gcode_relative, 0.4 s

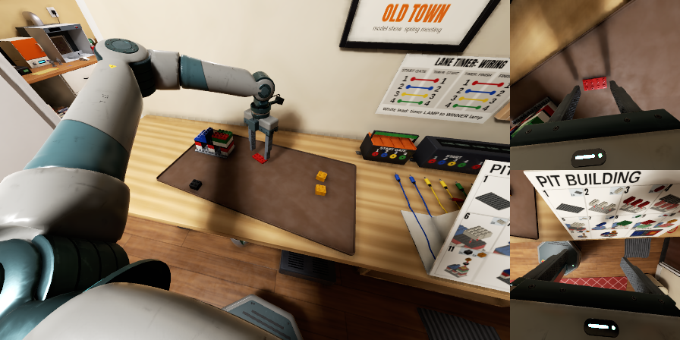R 415 -437 253, 0 0 -100, 0 -100 0, 128. L 643 229 46, 0 0 -100, -38 -92 0, 73. Base. Head 23 46. Camera 129 31 500, 64 27 -72, 39 -92 0

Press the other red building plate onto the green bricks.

T2 G91 G1 X0.8 Y0.0 Z-21.2 A0.0 B0.0 C-0.5 S72.7
